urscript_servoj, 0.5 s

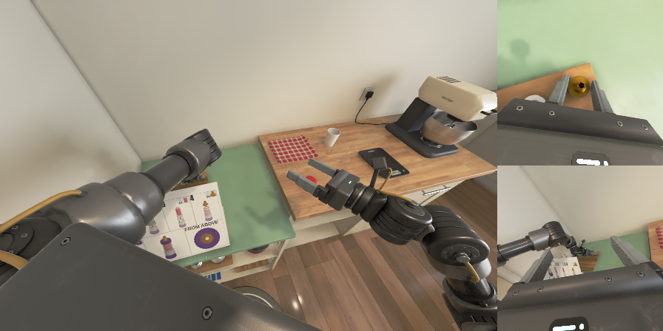R joints 34 31 -33 139 -43 -26 -87, 444 -13 1288, 42 90 -7, 84 -42 -34, 110. L joints 73 0 126 76 40 -43 19, 587 485 885, 59 3 -81, 5 -100 0, 41. Torso joints 921. Camera 125 27 1615, 63 23 -74, 34 -94 0
servoj([0.6015, 0.5378, -0.5701, 2.4206, -0.7522, -0.4470, -1.5104]) # right
rq_move(0) # right
servoj([1.2760, 0.0056, 2.2067, 1.3195, 0.6980, -0.7431, 0.3342]) # left
rq_move(160) # left
set_torso([0.921])

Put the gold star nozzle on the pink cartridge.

servoj([1.2614, 0.0031, 2.2003, 1.3038, 0.6838, -0.7465, 0.3578]) # left
rq_move(213) # left
